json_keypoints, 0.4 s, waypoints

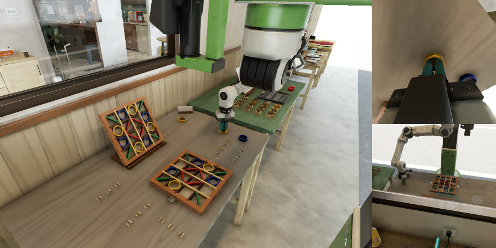R 594 -375 16, 0 0 -100, -70 -72 0, 11. Base. Camera 175 571 650, 51 -70 -51, -80 -60 2
{"arm": {"points": [593.9, -375.1, 136.4, 604.3, -364.2, 16.4, 582.9, -386.2, 16.4]}, "base": [0.0, 0.0, 0.000]}

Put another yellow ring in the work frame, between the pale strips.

{"arm": {"points": [594.4, -368.4, 165.7, 606.2, -356.5, 45.6, 582.4, -380.8, 45.7]}}
